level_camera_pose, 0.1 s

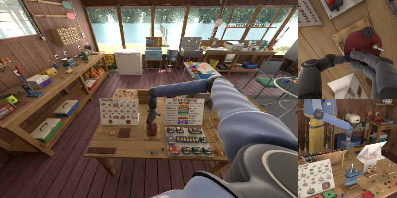R 31 827 641, 0 100 0, -52 0 -85, 12, tips 0 -18 158, 15 17 160, -15 18 160. Base. Camera 932, 0 63 77, 100 0 0
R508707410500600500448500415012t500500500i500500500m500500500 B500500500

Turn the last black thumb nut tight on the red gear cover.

R508707410500600500416500445000t500508496i500492496m500491496
